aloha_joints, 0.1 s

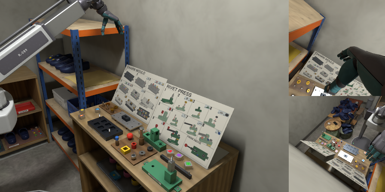R joints -10 120 194 -6 -84 8, 736 115 516, 0 0 -100, 100 0 0, 93, tips 15 -10 122, 21 103 119, 4 105 123, -13 105 119, -28 101 98. Torso joints 696. Base. Camera 153 -1137 704, 50 76 -40, 84 -55 1
[-0.167, 2.102, 0.194, -0.101, -1.464, 0.144, 1.00, 0.015, -0.010, 0.122, 0.021, 0.103, 0.119, 0.004, 0.105, 0.123, -0.013, 0.105, 0.119, -0.028, 0.101, 0.098, 0.696, 0.000, 0.000, 0.000]

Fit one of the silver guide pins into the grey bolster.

[-0.169, 2.102, 0.194, -0.102, -1.463, 0.146, 1.00, 0.015, -0.010, 0.122, 0.021, 0.103, 0.119, 0.004, 0.105, 0.123, -0.013, 0.105, 0.119, -0.028, 0.101, 0.098, 0.696, -0.038, -0.027, 0.000]
